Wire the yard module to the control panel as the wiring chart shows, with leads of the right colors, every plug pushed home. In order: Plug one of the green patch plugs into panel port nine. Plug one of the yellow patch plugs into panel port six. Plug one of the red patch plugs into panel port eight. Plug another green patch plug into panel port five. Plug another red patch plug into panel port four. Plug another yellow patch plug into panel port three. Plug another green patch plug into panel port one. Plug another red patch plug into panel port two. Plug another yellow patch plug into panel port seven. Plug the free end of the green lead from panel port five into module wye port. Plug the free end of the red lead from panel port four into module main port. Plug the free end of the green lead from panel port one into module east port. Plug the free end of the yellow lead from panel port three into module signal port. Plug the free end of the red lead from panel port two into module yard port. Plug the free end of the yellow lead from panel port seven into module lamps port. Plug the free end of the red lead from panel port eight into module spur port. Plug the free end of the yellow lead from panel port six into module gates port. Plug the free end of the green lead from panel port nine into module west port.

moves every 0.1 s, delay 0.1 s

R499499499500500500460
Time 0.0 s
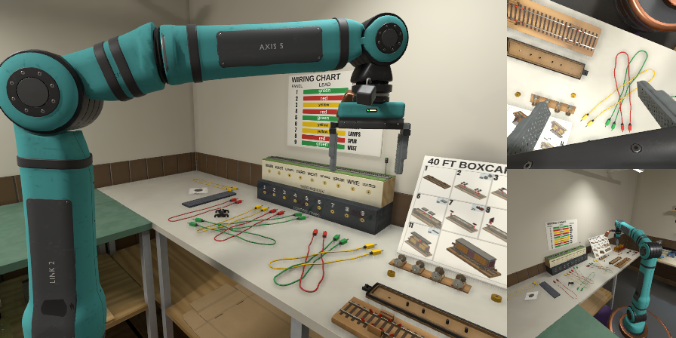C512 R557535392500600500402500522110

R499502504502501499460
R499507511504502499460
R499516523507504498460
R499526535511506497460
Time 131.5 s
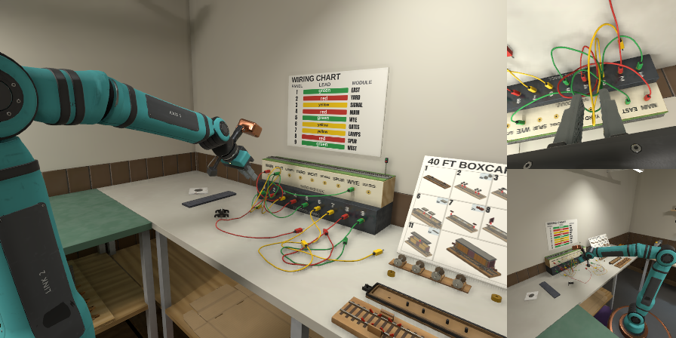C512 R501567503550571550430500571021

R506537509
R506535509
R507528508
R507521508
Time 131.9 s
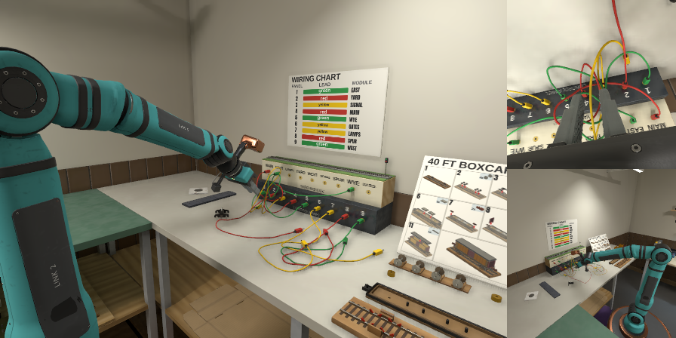C512 R504581507550571550430500571021

R507514507
R507512507
hold
R502502502
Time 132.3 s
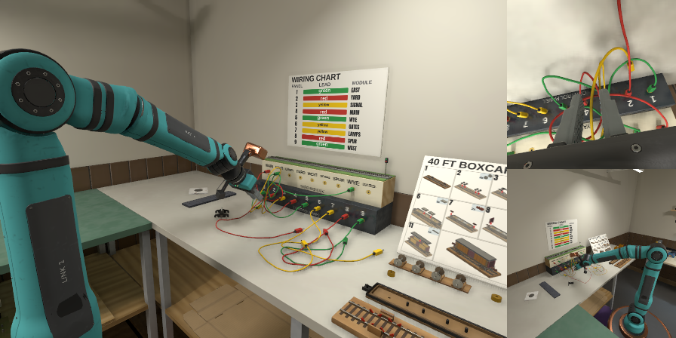C512 R507587509550571550430500571021

hold
R500499499500500500479
R499499499
hold
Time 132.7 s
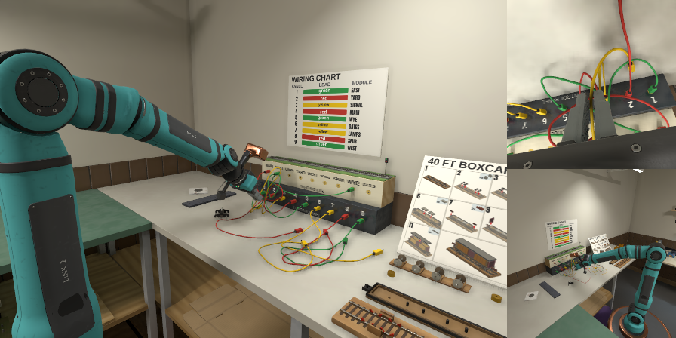C512 R507588510550571550430500571003

hold
hold
hold
R496504491500499500500
R492509481
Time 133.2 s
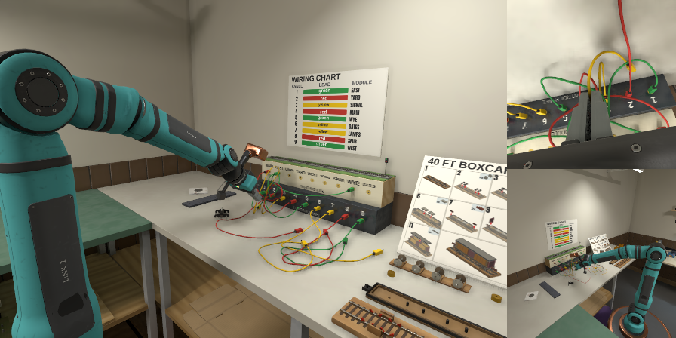C512 R507588510550571550430500571002

R486515468500498500500
R482519461500497500500
R478520457500497500500
R475519456500497500500
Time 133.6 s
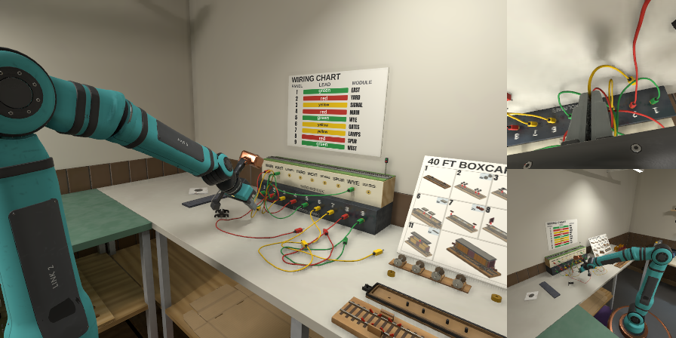C512 R502594499549571551428500569002

R471516457500497500500
R468513458500496500500
R465510460
R463508462499497501500
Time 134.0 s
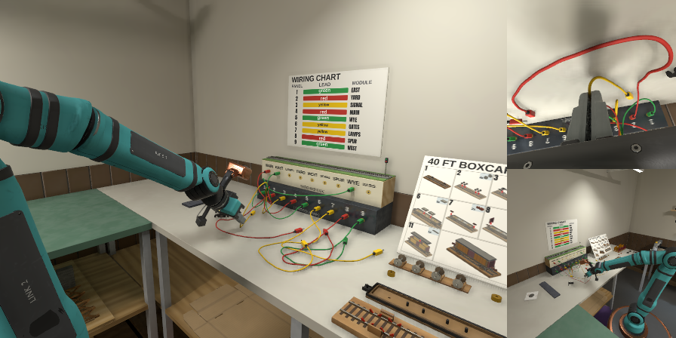C512 R491599483547570554425500566002

R463507465499497501500
R463507467500497501500
R463506469500497500500
R463505470500497500500
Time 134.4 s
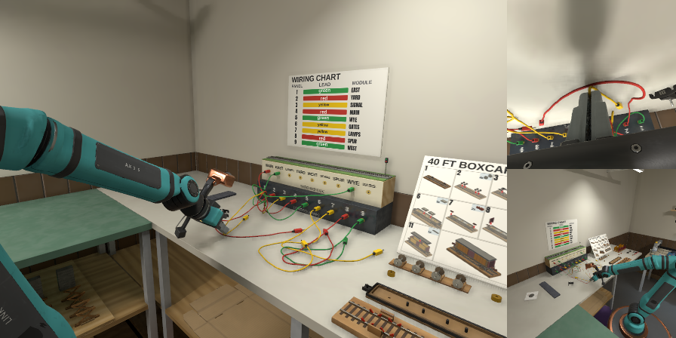C512 R478602471545570555423500563002

R468504474
R474504480500498501500
R485502489
R493502495499499501500
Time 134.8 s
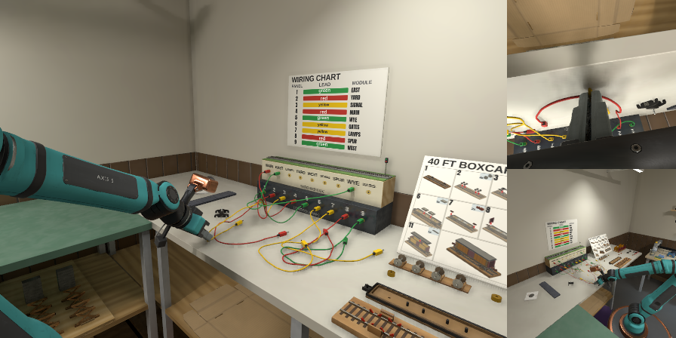C512 R467604462544570556421500561002

hold
hold
hold
hold
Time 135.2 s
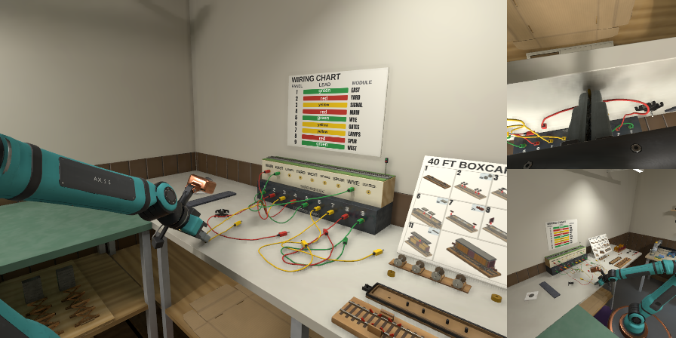C512 R466604462543571556421500561002

hold
R505500497500496500500
R511500494500492500500
R516500492500490500500
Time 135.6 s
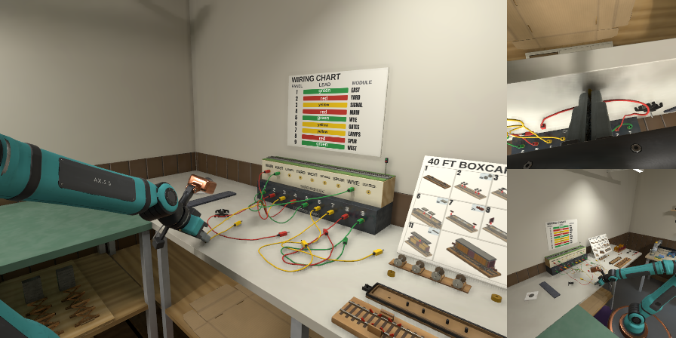C512 R467604461541571557419500559002

R517500491500491500500
R517501491500491500500
R517501491500491500500
R517501491500490499500
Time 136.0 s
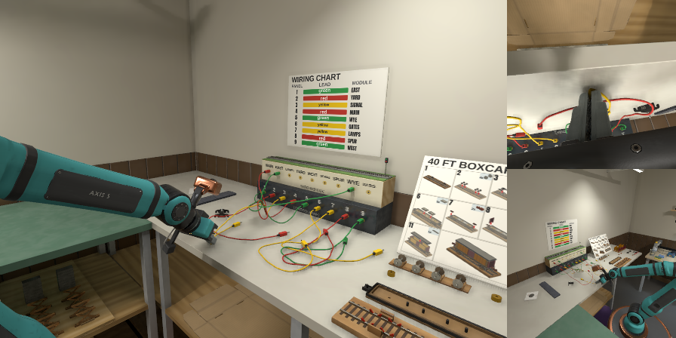C512 R472604458533571562412499548003

R516501492500491499500
R511501495
R506501498499498500515
R503501499499500500511
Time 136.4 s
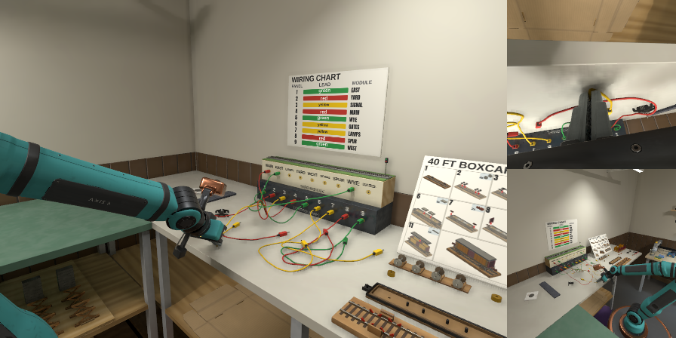C512 R476604456528570565408499540003

hold
hold
R501499499
R500492497
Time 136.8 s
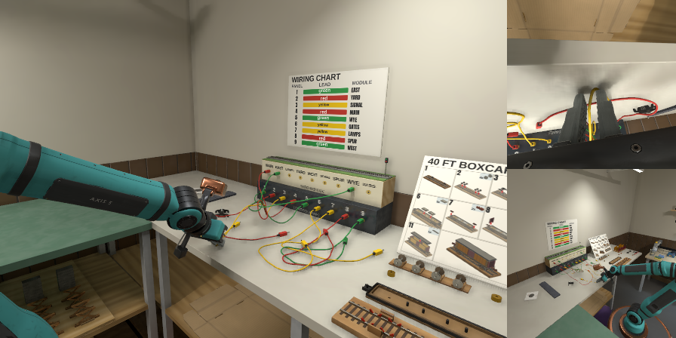C512 R477604456528571565408499540014

R500484497
R502476501
R507474509500501500507
R515477523
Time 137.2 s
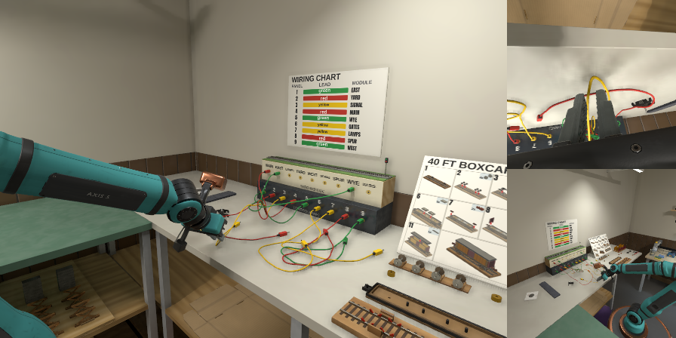C512 R477599456528571565408500540014

R521483536500501500500
R522487546500501500500
R520490551
R513493552501501500500
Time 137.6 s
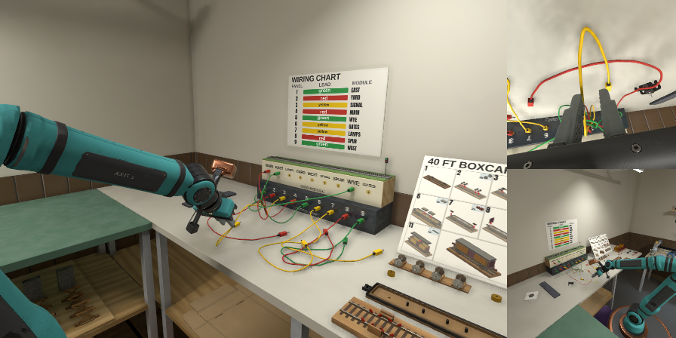C512 R484593469529571564409500541021

R507497548501501499500
R501500537
R499501525
R498499513501501500500
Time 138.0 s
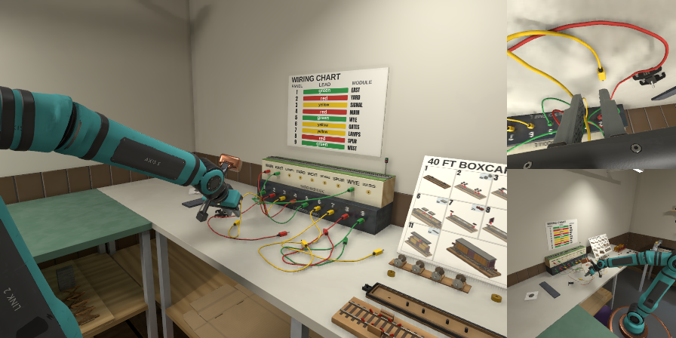C512 R487592485530571564409500542021

hold
hold
hold
R500499499
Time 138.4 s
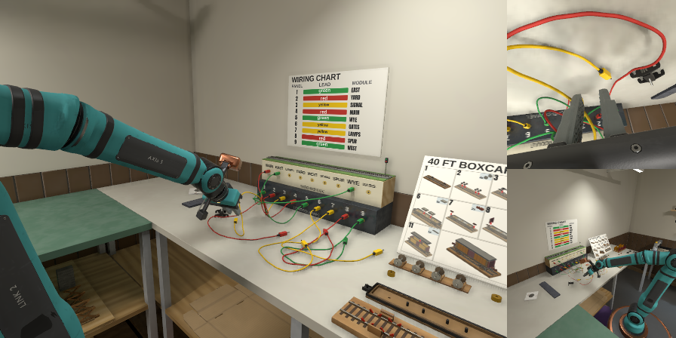C512 R486592487530571564410500543021

hold
hold
R500499499
hold
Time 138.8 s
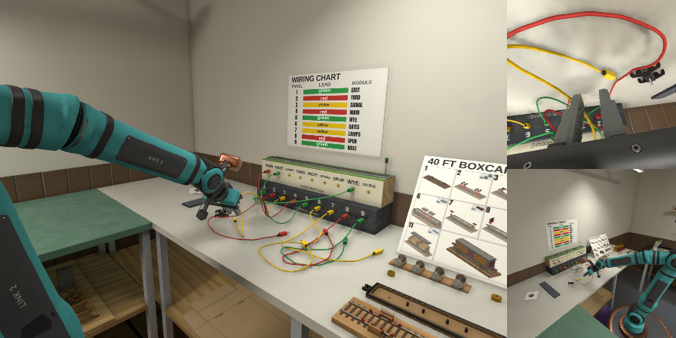C512 R486592487530571564410500543021

hold
R500499499
hold
hold
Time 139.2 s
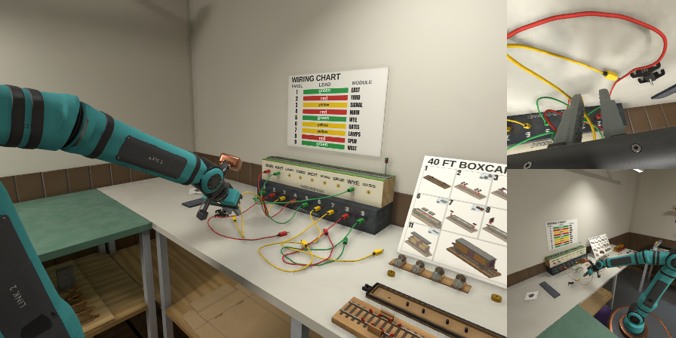C512 R486592487530571564410500543021

hold
hold
hold
hold
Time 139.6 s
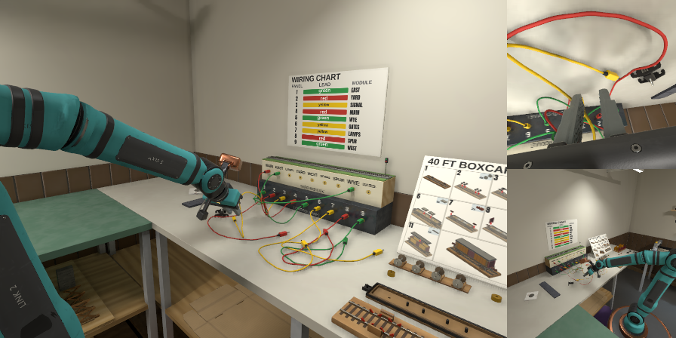C512 R486592487530571564410500543021

hold
hold
R492499506500493500495
R486499513500487500500
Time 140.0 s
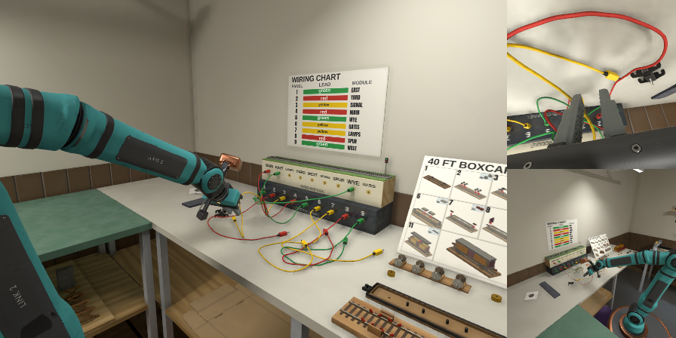C512 R486592487530571564410500543021

R487501520500481500500
R494502524500479500500
R502503525500480500500
R507503522501483501500
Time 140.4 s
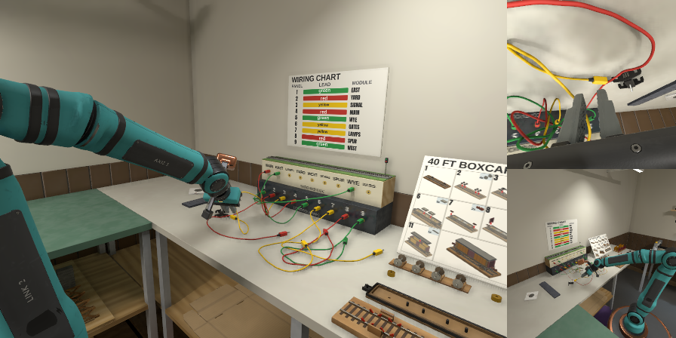C512 R483593495515571569402501521016

R506501513501489501500
hold
hold
hold
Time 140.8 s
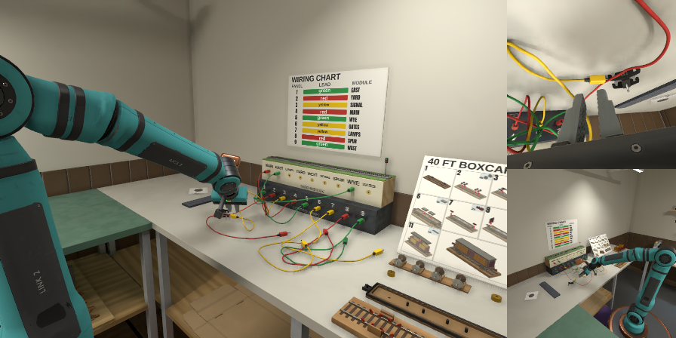C512 R485594499506571571400500509016

hold
R497497493497493500500
R494495488494486500500
R491492487491481500500
